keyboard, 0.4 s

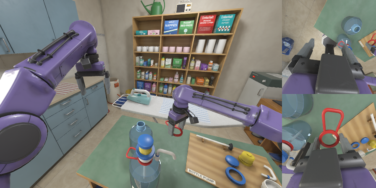R 185 412 406, 1 100 0, 86 0 51, 66. L -196 190 412, 0 100 0, 99 0 12, 94. Base. Camera 639, 0 44 90, 100 0 0

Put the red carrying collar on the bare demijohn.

R> a99 r21 w33 q13 x12
